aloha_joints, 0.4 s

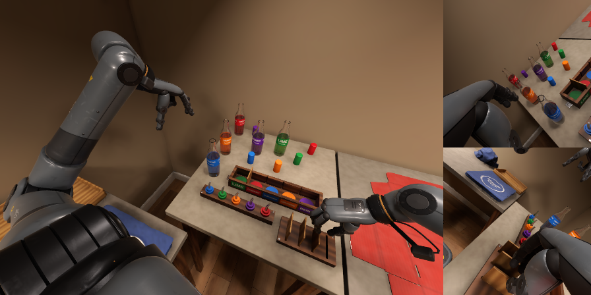R joints 72 63 -76 112 118 -51 -53, 476 -44 107, -2 6 -100, -23 97 6, 16, tips 16 31 123, 25 63 125, 6 63 124, -13 40 66. L joints -13 64 50 132 79 -99 18, 401 456 327, 0 0 -100, -100 0 0, 96, tips 17 13 122, 29 -106 123, 6 -107 125, -13 -40 67. Torso joints 687. Base. Head 38 40. Camera 118 53 601, 60 47 -64, 61 -79 0
[-0.222, 1.118, 0.875, 2.300, 1.373, -1.723, 0.320, 1.00, 0.017, 0.013, 0.122, 0.029, -0.106, 0.123, 0.006, -0.107, 0.125, -0.013, -0.040, 0.067, 1.260, 1.094, -1.334, 1.960, 2.062, -0.890, -0.922, 0.16, 0.016, 0.031, 0.123, 0.025, 0.063, 0.125, 0.006, 0.063, 0.124, -0.013, 0.040, 0.066, 0.687, 0.000, 0.000, 0.000, 0.660, 0.699]

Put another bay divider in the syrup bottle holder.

[-0.222, 1.119, 0.874, 2.298, 1.372, -1.722, 0.320, 1.00, 0.017, 0.013, 0.122, 0.029, -0.106, 0.123, 0.006, -0.107, 0.125, -0.013, -0.040, 0.067, 1.248, 1.080, -1.342, 1.950, 2.047, -0.880, -0.925, 0.16, 0.016, 0.030, 0.123, 0.025, 0.063, 0.125, 0.006, 0.062, 0.124, -0.013, 0.040, 0.066, 0.687, 0.000, 0.000, 0.000, 0.660, 0.699]
